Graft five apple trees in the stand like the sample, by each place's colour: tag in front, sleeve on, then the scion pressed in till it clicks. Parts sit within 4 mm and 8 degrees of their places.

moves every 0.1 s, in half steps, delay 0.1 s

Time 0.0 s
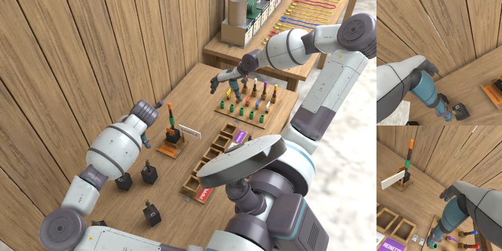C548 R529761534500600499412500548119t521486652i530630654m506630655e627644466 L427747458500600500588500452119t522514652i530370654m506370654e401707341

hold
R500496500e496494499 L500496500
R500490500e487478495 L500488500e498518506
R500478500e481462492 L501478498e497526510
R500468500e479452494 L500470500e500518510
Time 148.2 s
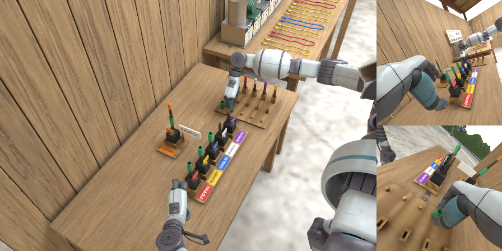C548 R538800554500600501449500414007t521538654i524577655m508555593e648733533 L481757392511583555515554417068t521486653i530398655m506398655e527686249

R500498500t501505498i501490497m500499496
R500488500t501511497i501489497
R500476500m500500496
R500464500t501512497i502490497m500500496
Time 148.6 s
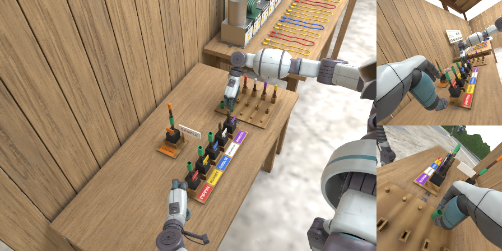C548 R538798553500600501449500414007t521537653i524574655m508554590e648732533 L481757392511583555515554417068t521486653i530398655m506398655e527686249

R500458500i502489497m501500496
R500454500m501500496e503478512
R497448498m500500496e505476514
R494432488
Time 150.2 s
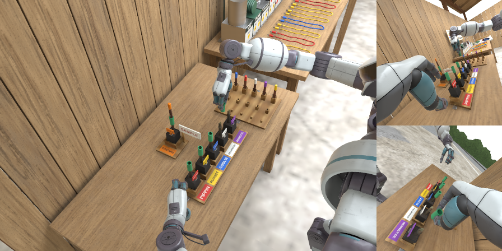C548 R520752502499600498452498412007t521537653i524574655m509555579e637726535 L481757392511583555515554417068t521486653i530398655m506398655e527686249

R486526456
R494524482
R498516496
R502508501
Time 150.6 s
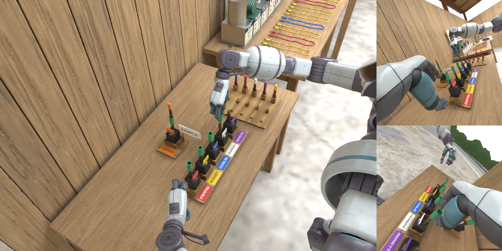C548 R518756496499600498452497412007t521537653i524574655m509555579e636729533 L481757392511583555515554417068t521486653i530398655m506398655e527686249

R502506501
Re502494504
hold
Rt502511498
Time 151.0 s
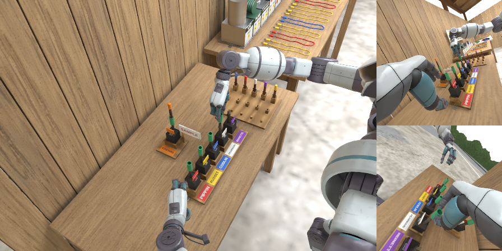C548 R518757496498600498452497412007t521537653i524574655m509555579e636729533 L481757392511583555515554417068t521486653i530398655m506398655e527686249

hold
hold
R497506498501498496500
R494512495502498494500
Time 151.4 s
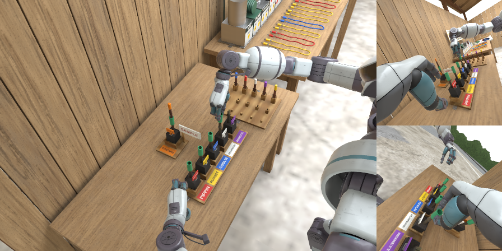C548 R518757496499600498452497412007t522537653i524574655m509555579e636729534 L481757392511583555515554417068t521486653i530398655m506398655e527686249

R495522496502498494500
R500530497
R501532498
R502528501
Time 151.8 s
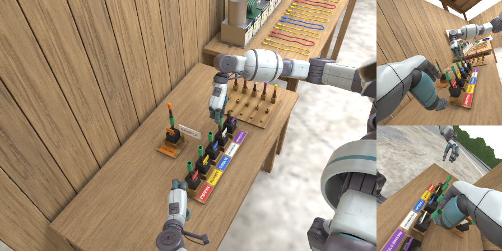C548 R518763495502600499453500412007t522537653i524574655m509555579e634730532 L481757392511583555515554417068t521486653i530398655m506398655e527686249

R502520501
R500516500
hold
hold
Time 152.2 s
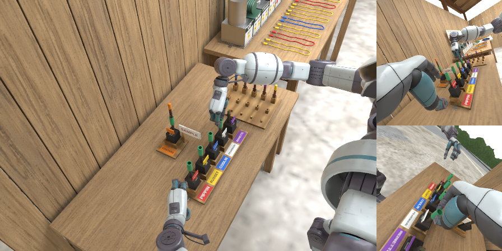C548 R518766496502600499453500412007t522538653i524574655m509555579e635732532 L481757392511583555515554417068t521486653i530398655m506398655e527686249

hold
Rt502508498i501492498
R500500500t500503499i500497499
Rt500499500i500501500
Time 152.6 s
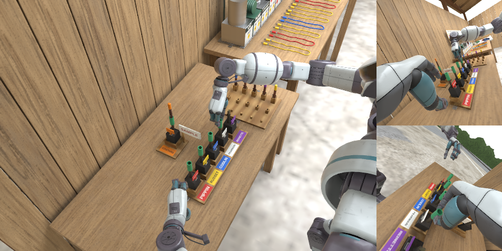C548 R518766496502600499453500412007t522537653i524575655m509555579e635732532 L481757392511583555515554417068t521486653i530398655m506398655e527686249

hold
Rt500499500
Rt500499500i500501500
Rt500497500i500503500
Rt500493500i499509500m500500502
R500498500t500491500i498511500m500497505
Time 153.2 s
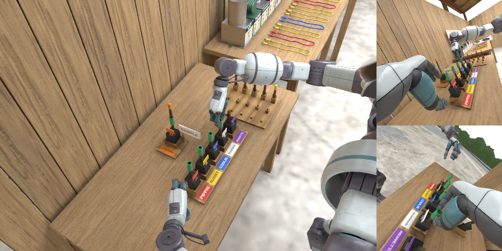C548 R518766496502600499453500412012t522534653i524578655m509555579e635732532 L481757392511583555515554417068t521486653i530398655m506398655e527686249

R500494500t500490500i498512500m500500507
R500486500t500490500i498511500m500500508
R499474502t500491500i499509500m500501508
R500452510t500495500m500500506
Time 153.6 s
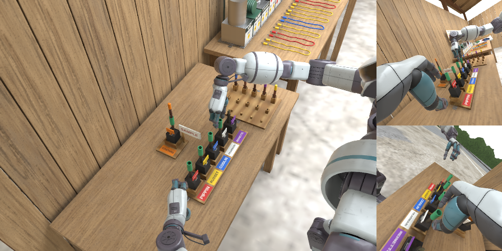C548 R518764496502600499453500412030t522523653i522592655m509555587e634731532 L481757392511583555515554417068t521486653i530398655m506398655e527686249

R502438527m500500504
R508450565
R512474601500502500500
R515488621
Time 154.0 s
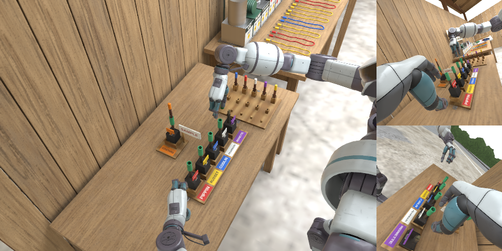C548 R519754505502600499453500412036t521519653i521596655m509554592e634726535 L481757392511583555515554417068t521486653i530398655m506398655e527686249

R514494625502502501500e516470518
R512502621502502501500e510472516
R513512617e504478511
R513542604503502500500
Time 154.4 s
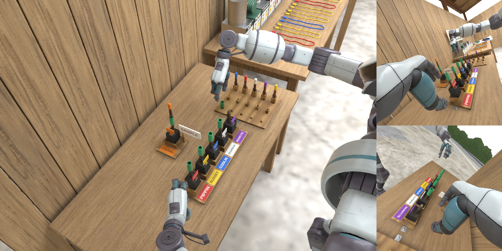C548 R522754535501600498451499413036t521519653i521596655m509554593e637720539 L481757392511583555515554417068t521486653i530398655m506398655e527686249

R511572593
R510594581503502500500
R507600572
R507598562504504501500
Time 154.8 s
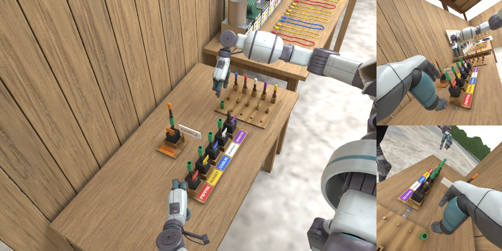C548 R524771553501600499450499413036t521519653i521596655m509554593e635722537 L481757392511583555515554417068t521486653i530398655m506398655e527686249

R506592551
R504576534
R502556520e488506493
R499534507
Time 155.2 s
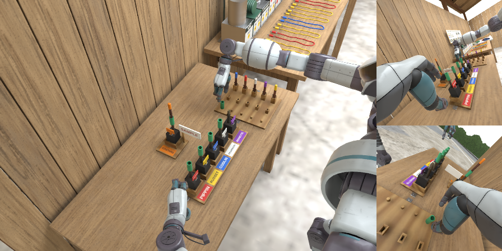C548 R525786561500600500449500414036t521519653i521596655m509554593e633725535 L481757392511583555515554417068t521486653i530398655m506398655e527686249

R499518502
R500510497
R501506498
hold
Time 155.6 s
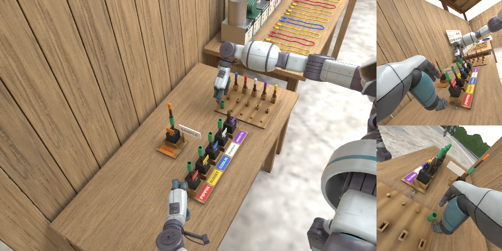C548 R525790561500600501449501414036t521519653i521596655m509554593e632726534 L481757392511583555515554417068t521486653i530398655m506398655e527686249

hold
hold
R498516499t500503500i500497500
R500532497499500502500t500506500i501493500
R500542497t500510500i501490500
